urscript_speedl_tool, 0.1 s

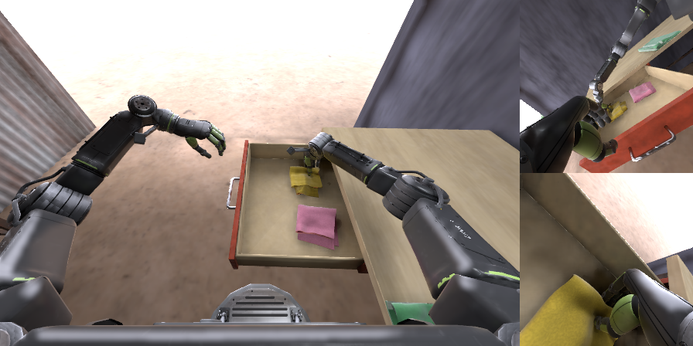R 224 592 543, 13 98 -14, 2 14 99, 18, tips 14 18 125, 21 51 126, 4 51 126, -13 55 121, -28 53 109. L -151 389 428, 38 92 0, -92 38 3, 31, tips 15 -24 124, 21 -70 125, 4 -70 125, -12 -70 121, -28 -72 110. Base. Head 0 49. Camera 1277, 0 75 66, 100 0 0

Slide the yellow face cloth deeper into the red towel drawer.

speedl(in_tool([0.001, 0.001, 0.005, 0.00, 0.00, 0.00]), a=5) # right
rq_move(254) # right
set_thumb([0.009, 0.114, -0.025]) # right
set_index([-0.004, -0.042, -0.017]) # right
set_middle([0.000, -0.003, -0.012]) # right
set_ring([0.000, -0.029, 0.000]) # right
set_little([0.000, 0.000, 0.000]) # right
speedl(in_tool([0.000, 0.000, 0.000, 0.00, 0.00, 0.00]), a=5) # left
rq_move(171) # left
set_thumb([0.000, 0.000, 0.000]) # left
set_index([0.000, 0.000, 0.000]) # left
set_middle([0.000, 0.000, 0.000]) # left
set_ring([0.000, 0.000, 0.000]) # left
set_little([0.000, 0.000, 0.000]) # left
set_base([0.000, 0.000, 0.00])
set_head([0.00, 0.00])
